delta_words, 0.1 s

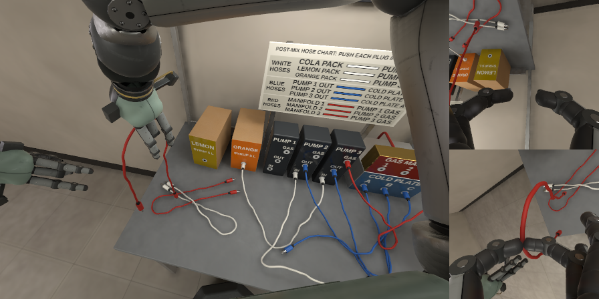R -200 282 327, -35 87 35, 73 49 -47, 0, tips 0 -11 130, 23 78 145, 0 7 132, -23 77 145. L -437 406 307, 32 74 59, -88 1 47, 26, tips 0 23 129, 23 -102 129, 0 -21 130, -23 -103 129. Base. Camera 737, 0 74 67, 100 0 0

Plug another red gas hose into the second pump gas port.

R right 0t500511493i500500500m500481486r500499500 L right 0 tipaway 0 open 1t500500500i500500500m500500500r500501500 B500500500
